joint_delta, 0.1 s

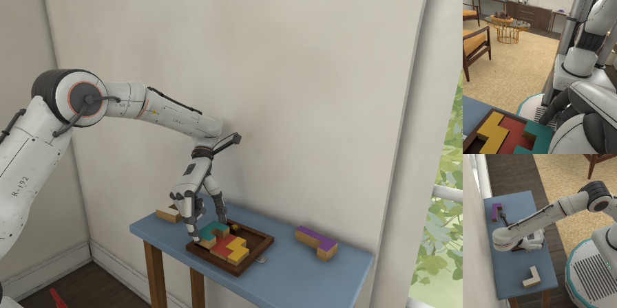R joints 5 36 79 -65 132 144, 542 -146 54, -7 -39 -92, -99 14 1, 53, tips 21 16 177, 21 117 178, 9 62 96, -14 58 85, -30 57 77. Torso joints 372. Camera -11 -526 485, 83 47 -32, 49 -87 -1

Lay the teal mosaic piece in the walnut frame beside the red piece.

R498498508502486512485t500505500i500496500m500499500r500500500l500500500
